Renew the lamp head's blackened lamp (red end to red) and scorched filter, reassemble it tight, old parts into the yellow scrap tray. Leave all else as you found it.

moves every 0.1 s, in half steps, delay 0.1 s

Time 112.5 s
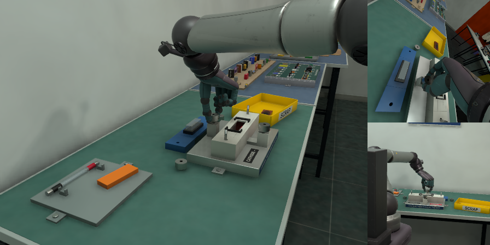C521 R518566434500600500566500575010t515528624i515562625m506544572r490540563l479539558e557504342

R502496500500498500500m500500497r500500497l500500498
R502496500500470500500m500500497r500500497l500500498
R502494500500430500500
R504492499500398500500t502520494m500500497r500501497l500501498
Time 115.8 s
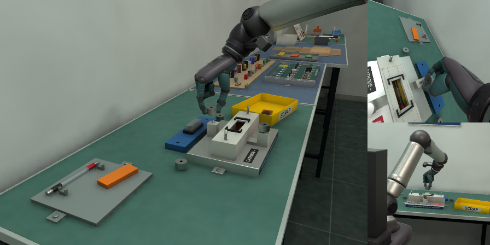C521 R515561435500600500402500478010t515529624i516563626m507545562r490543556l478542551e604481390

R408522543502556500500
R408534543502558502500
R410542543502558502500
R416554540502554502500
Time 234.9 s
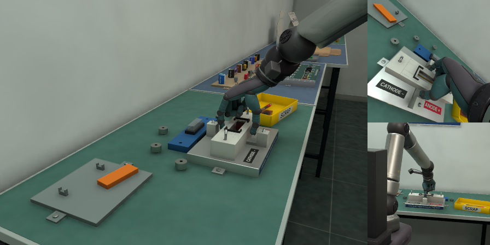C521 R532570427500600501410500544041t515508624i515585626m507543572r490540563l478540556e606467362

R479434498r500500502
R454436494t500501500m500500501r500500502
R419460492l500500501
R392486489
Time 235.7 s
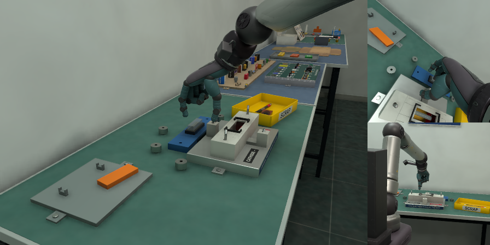C521 R503564424501600500410501544040t515509624i515585626m507543574r490540566l479539559e589475361

R386550488
R399554490
R426548493
R455538496
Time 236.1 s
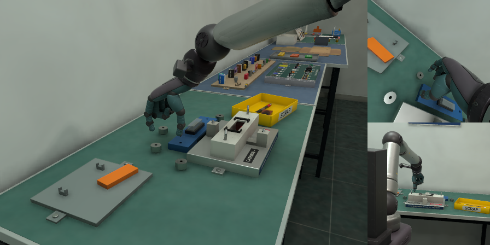C521 R485572422501600500410501544039t515509624i515585626m507543574r490540566l479539559e577484363

R481520497
R496508499
hold
hold
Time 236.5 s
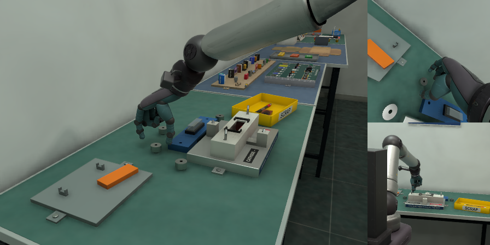C521 R481576422500600500410500544039t515509624i515585626m507543574r490540566l479539559e572488363

hold
R502512500t500504500i500495500
R502526500e490512500
R504534499t500504500
R504530501t500504500i500495500
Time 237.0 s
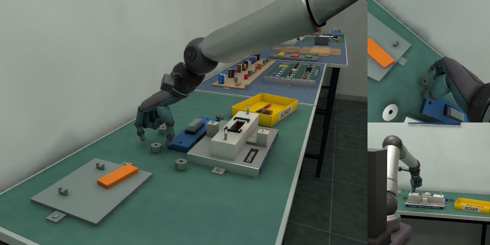C521 R481578422500600500410500544035t515512624i515581626m507543574r490540566l479539559e571489364

Ri500495500
R502506502t500503500i500495500
R502500500t500504500i500495500
Rt500504500i500495500
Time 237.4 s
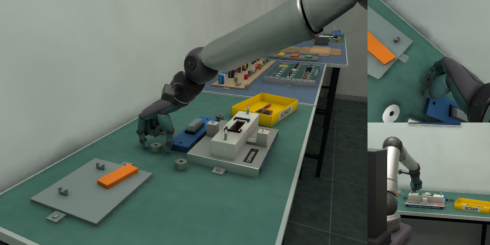C521 R481582422500600500410500544028t515516624i515575626m507543574r490540566l479539559e570491364

Rt500504500i500494500
Rt500504500i500494500
Rt500504500i500494500
Rt500504500i500494500
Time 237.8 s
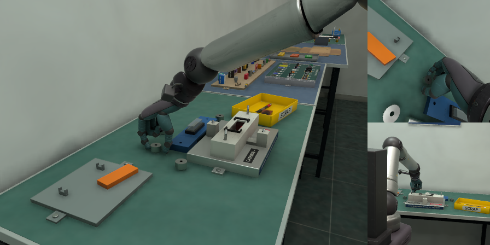C521 R481582422500600500410500544021t515520624i515569626m507543574r490540566l479539559e570491364

Rt500504500i500494500
Rt500505500i500494500
Rt500505500i500494500
Rt500505500
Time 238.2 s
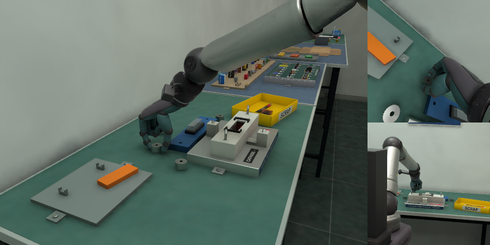C521 R481582422500600500410500544013t515525624i515563626m507543574r490540566l479539559e570491364

Rt500505499i501494498
R502494500t501510497i502489496m500500497r500500498l500500498
R506474501t501515496i502485494r500500497
R514448499500496500500i502486495m500500497l501500497
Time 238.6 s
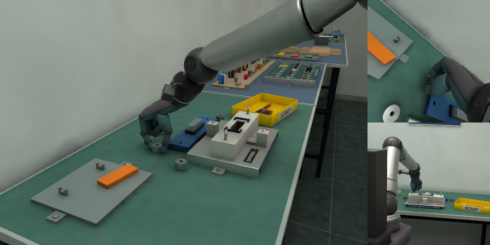C521 R481582422500600500410500544011t515526624i516560626m507543573r490540565l479539558e571490364

R542426498500488502500t501516496i502485495m500500497r500500497
R575418499500478500500m500500497r500500497l501501498
R601426498500468500500m500500497l500500498
R615438497498462500500m500500497r500500497l500500498
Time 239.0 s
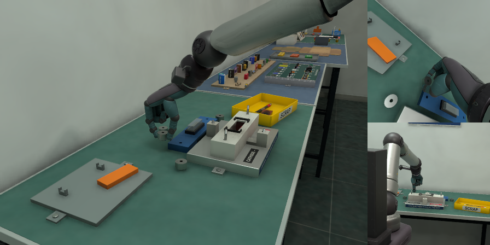C521 R490570422500600501407500536011t515526624i516560626m507544569r490540561l479540555e583480365

R621454496498460500500m500500497l500500498
R625462496500460500500
R627470495500460500500m500500497r500501498l500501498e586462505
R629478495500458500500
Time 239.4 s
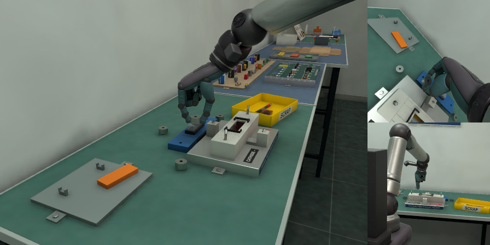C521 R510561421500600501401500513011t515526624i516560626m507544566r491540559l479540553e601471368

R629486495498458498500
R630494497498458498500t502516496m500501498r499501499l500501499
R625506496498460498500
R613518496498464500500
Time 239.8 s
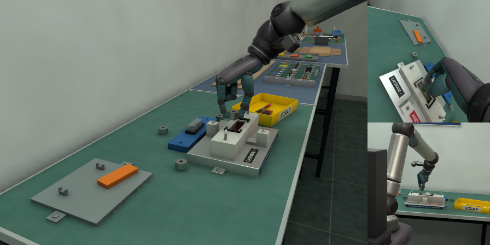C521 R533559420500600501401500488011t515526624i516560626m507544563r490541557l478541552e613467368

R583526497498474500500r500501499l500501499
R551530499500484498500
R524522500500492498500
hold
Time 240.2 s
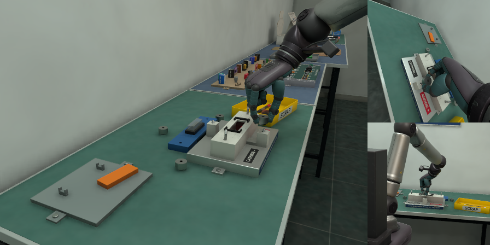C521 R546564419500600500404500473011t515526624i516560626m507545563r490542556l478542551e615467369

hold
hold
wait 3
R500502498
R500504498
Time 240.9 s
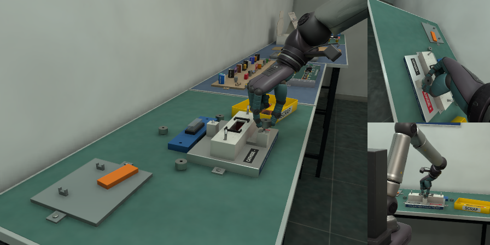C521 R547565419500600500404500472011t515526624i515560626m507545563r490542556l478542551e615467369

R500504498
R502504500
R502504500
hold
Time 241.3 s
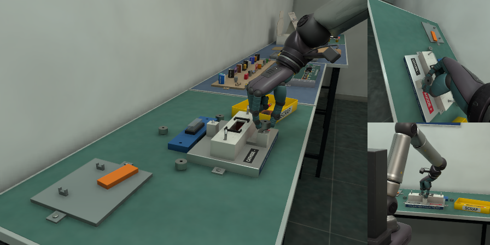C521 R546566419500600500404500472011t515526624i515560626m507545563r490542556l478542551e615467370

hold
hold
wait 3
R502500500500540500500
R500500502500580500500
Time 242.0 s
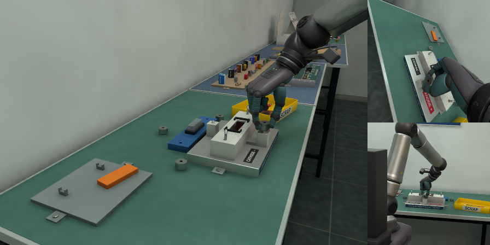C521 R546566419500600500404500473011t515526624i515560626m507545563r490542556l478542551e615467369

R502500502500606500500
R502500502500608500500
R502498502502582502500
R500498502502546502500
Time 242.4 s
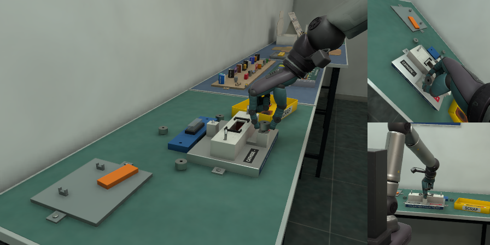C521 R546566420501600499403501525011t514527624i515560626m507545563r490542556l478542551e618464360

hold
hold
hold
R506496499t502514497i502487496r500501499
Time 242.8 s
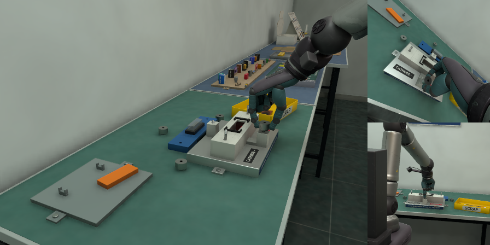C521 R546566420500600500410500544011t515526624i515560626m507545562r490542556l478542551e619463356

R508496499t501506499i501494499r500501500
R508496499t500499500i500501500r500499500
R508496499t500497500i500502500r500499500
Rt500494500i500503499
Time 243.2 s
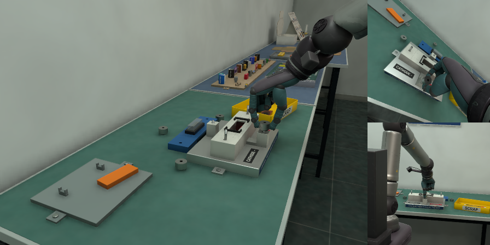C521 R547566420500600500410500543013t515526624i515564626m507545562r490542556l478542551e619463355

Rt500488500i500514499m500500502r500500503l500499501
Rt500487500i500520498m500499507r500499504l501498505
Rt500492500i500517499m499500507r499501505l500498504
Ri500506500m499500506r500499506l501498504
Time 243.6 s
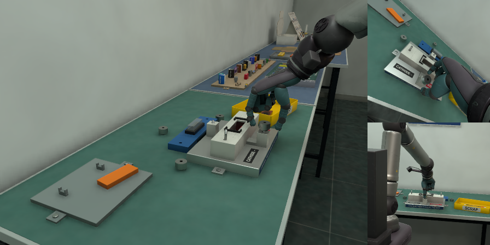C521 R547566420500600500410500544034t515513624i515582625m507544568r490541560l478540554e619463355

Ri500499500m499500506l500499504
Rl501499504
Ri500498500r500500502l500500503
Rr500500502
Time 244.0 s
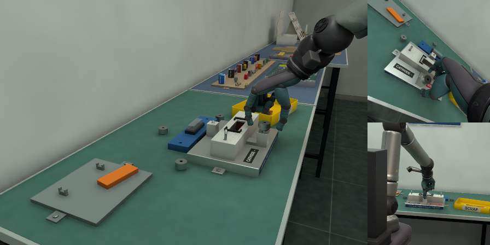C521 R547566420500600500410500544034t515513624i515581625m506544574r490540564l479539559e619463355

Rl500500501
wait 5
R536502500
R569504498
R580504492
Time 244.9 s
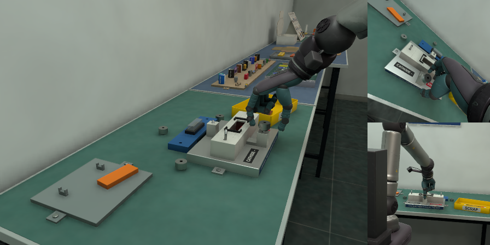C521 R552566420500600500410500544034t515513624i515581625m506544574r490540566l478539560e622462354

R562502485
R532502472
R505502462i501493500
R477500462i501494500
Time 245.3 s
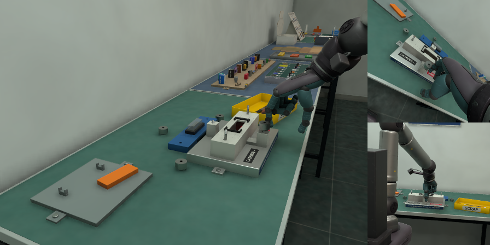C521 R560566417500600501410499544034t515513624i514580625m506544574r490540566l478539560e626461350

R457500467i502497500
R448502483i502502501
R452504503i501508501
R472502525i500511501
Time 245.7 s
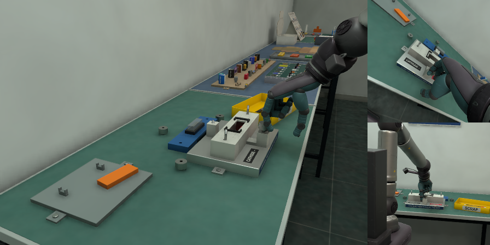C521 R554566412500600500410500544029t515513624i516572625m506544574r490540566l478539560e626461349

R497500537i499510501
R523498538i499509500
R543498535
R550500517
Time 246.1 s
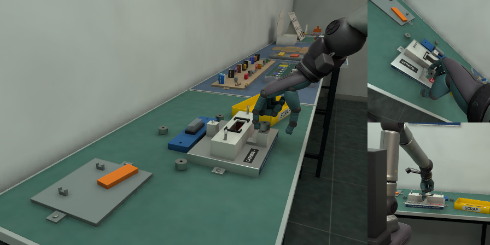C521 R554566418500600500410500543039t515513624i517590625m506544574r490540566l478539560e623462353

R548500495i498492500
R528500475i499489500
R505500462i500488501
R477500462i501490500
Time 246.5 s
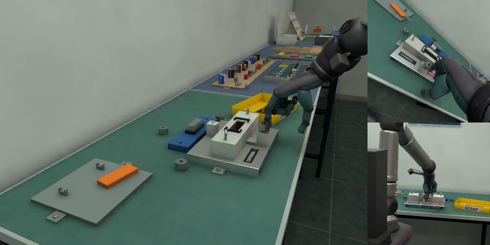C521 R560566417500600500410500544036t515513624i513585625m506544574r490540566l478539560e626461351

R457500467i502493500
R448502483i502499500
R452502503i501506501
R472502523i500510501
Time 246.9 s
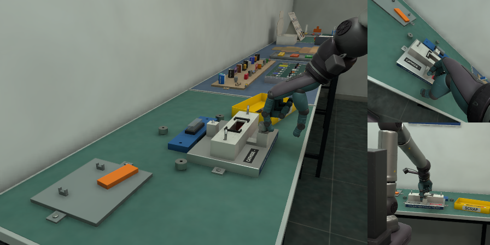C521 R553566412500600500410500544029t515513625i516570625m506544574r490540566l478539560e625462351

R497500537i499511501
R523500538i499511501
R543500537i498509500
R553500521
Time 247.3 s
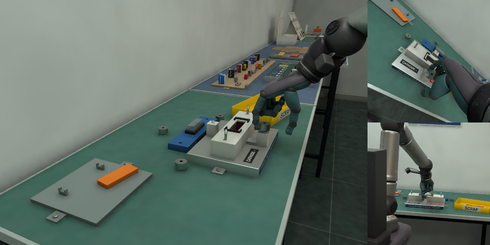C521 R554567418500600500410500543039t515513624i517590626m506544574r490540566l478539560e623462353

R548500497i498493500
R528498475i499489500
R505500462i500488500
R477500462i501489500
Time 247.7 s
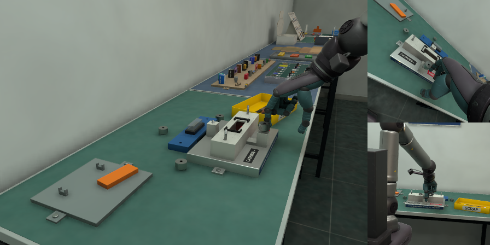C521 R560566417500600501410499544035t515513624i513582625m506544574r490540566l478539560e627461350

R457502467
R448502483i501500501
R454502504i501506501
R474502525i500510501
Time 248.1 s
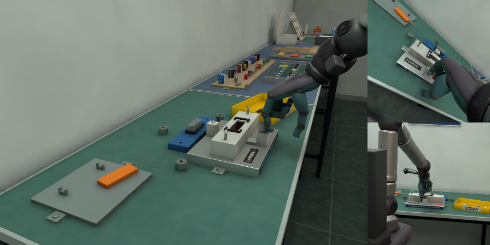C521 R553567412500600500410500543029t515513625i516571625m506544574r490540566l478539560e625462351

R497500537i499511501
R521500539i499511500
R542500539i498512500
R554500527i496505499
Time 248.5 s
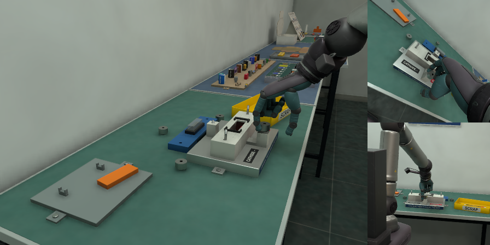C521 R553567417500600500409500542039t515513624i518590625m506544574r490540566l478539560e623462353

R551500501i496494500
R530498474i498490501
R505500462i500489501
R477500462i501489500
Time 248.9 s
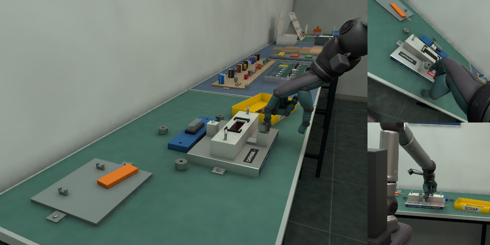C521 R560567417500600501410499544036t515513624i513584625m506544574r490540566l478539560e627461350

R455502467i502493500
R448502483
R452504503i501506501
R474502525i500510501
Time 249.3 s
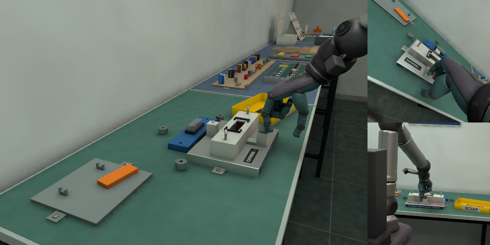C521 R553567412500600500410500543029t515513625i516571625m506544574r490540566l478539560e625462351

R497500537i499510501
R524498540i499509500
R543498537i498507500
R553500521
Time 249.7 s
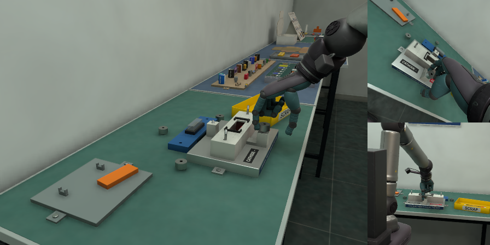C521 R554567418500600500410500543039t515513624i516590625m506544574r490540566l478539560e624462354

R548500497i498493500
R528500475i499490500
R505500462i500489500
R477500462i501490500
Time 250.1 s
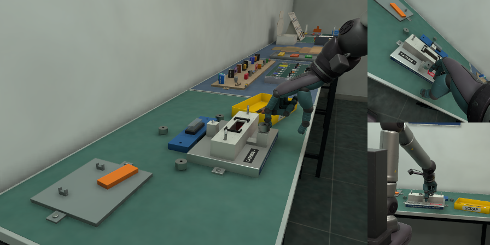C521 R560567417500600500410500544036t515513624i513585625m506544574r490540566l478539560e626461351

R457500467i502494500
R448502483
R450500505i501506501
R455496533i500510502
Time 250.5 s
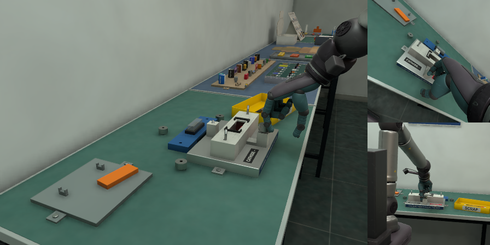C521 R554567412500600500410500544028t515513624i516568624m506544574r490540566l478539560e626461350

R461492552i500511501
R474492547i499512501
Ri499506500
Ri499500500
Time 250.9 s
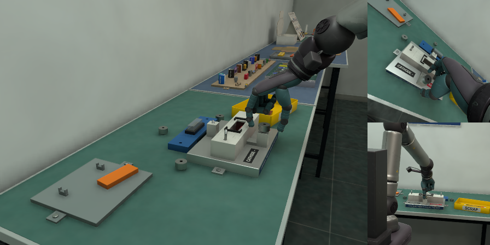C521 R547566420500600500410500543035t515513624i516582626m506544574r490540566l478539560e621463356

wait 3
Ri500499500
hold
hold
R502500500500466500500t500505500i500495500
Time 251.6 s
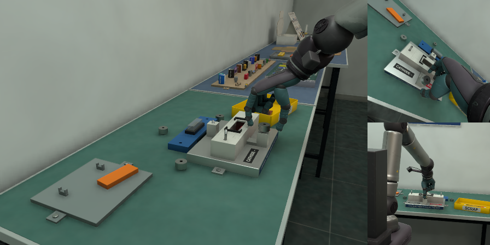C521 R547566420500600500410500544034t515513624i515580626m506544574r490540566l478539560e620463356

R502502500500432500500
R500502502498404500500t500505500i500495500e481518566
R500502500498390502500t500504500i500494500
R500504500498382502500t500504500i500494500
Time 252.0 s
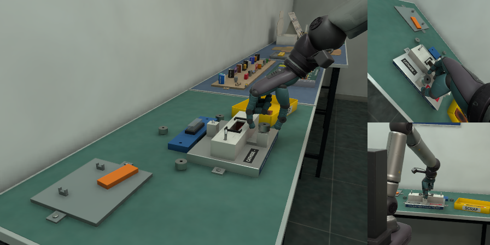C521 R547566420501600500400501505027t515518625i515576626m506544574r490540566l478539560e620464363

R502504500500380502500t500504500i500494500
R504504501500406500500t500504500i500493500
R504502499500446500500t500504500i500493500
Rt500505500i500493500
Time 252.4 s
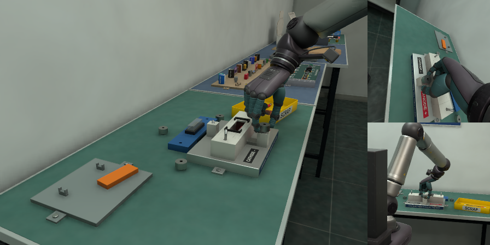C521 R547567420500600500417500444019t515522625i515568626m506544574r490540566l478539560e614470377

Rt500505500i500493500
Rt500505500i500498499
Rt500505500
Rt500503500
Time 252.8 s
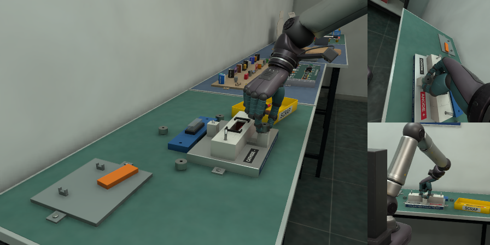C521 R547567420500600500420500440012t515528625i515566626m506544574r490540566l478539560e614471379

Rt500505499i501490498r500500499
Rt501509497i502484496m500500497r500500497l501500498
Rt501513496i503480495
R502498500500516500500t502522492i505474490m500500497r500500497l501501497
R502498500500544500500t503527490i506470488m500500497r500500497l501500497
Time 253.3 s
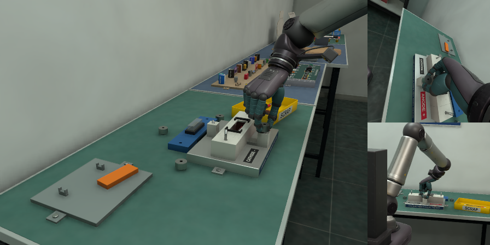C521 R547567420500600500420500440010t515529624i515563626m506544571r490540563l479539558e614471379

R504498499500570500500t502527490i503469487m500500497r500500497
R504498497500582500500t506527490m500500497r500500497l500500498
R502498502500586500500t508525491i504473488m500500497r500500497l500500498
R502498502500586500500t509528490i503471487m500500497l500500498
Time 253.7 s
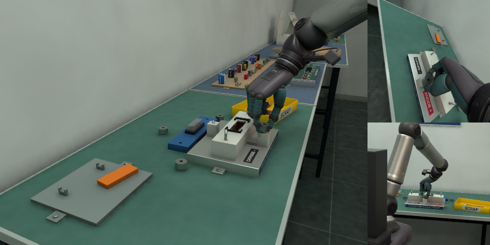C521 R547567419500600500403500476008t511529624i517562626m506544568r490540560l479539555e617467370

R504498501502586500500t509528489i504471487m500500497r500501497l500501498
R504498501502586500500
R504498499502582500500t508528489m500500497l500501498
R504498499500576500500
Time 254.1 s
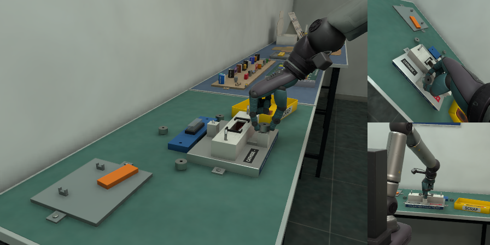C521 R547567420501600500404501528008t513529624i517562626m506544565r491541557l479540552e619463359

R504500499500570500500m500501498r499501499l500501499
R504498499500564500500
R504498499502560500500t510527489r499502499
R504498499502558500500
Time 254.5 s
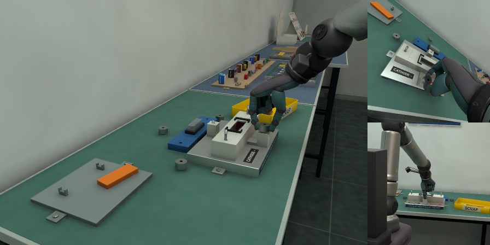C521 R547567420500600499423501564008t511530624i517562626m506545562r490542556l478541551e617463351

R504500499502558500500
R504500499500560500500t512527490l500501500
R504498499500558498500
R502498500500486500500t515527490
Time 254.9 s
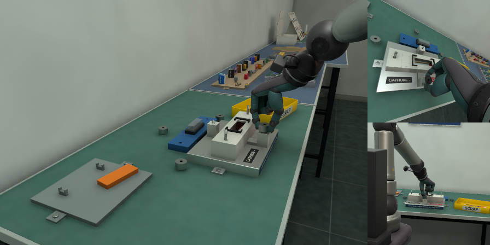C521 R547567420499600499450500586008t510530623i518562626m506545562r490543556l478542551e610464343

hold
Rt517528489i503471487
hold
hold
